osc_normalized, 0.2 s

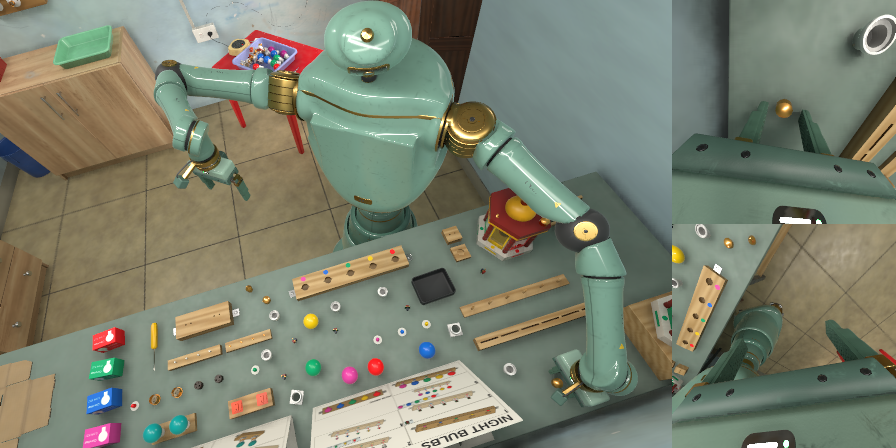R 337 -319 309, -1 0 -100, 0 -100 0, 110. L 429 640 26, 0 0 -100, -76 -65 0, 44. Base. Camera 697 256 1042, -42 -29 -86, -40 91 -11

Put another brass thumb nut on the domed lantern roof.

[0.000, 0.000, 0.000, 0.000, 0.000, 0.000, -1.00, 0.001, -0.001, -0.047, 0.000, 0.000, 0.000, 0.21, 0.000, 0.000, 0.000]
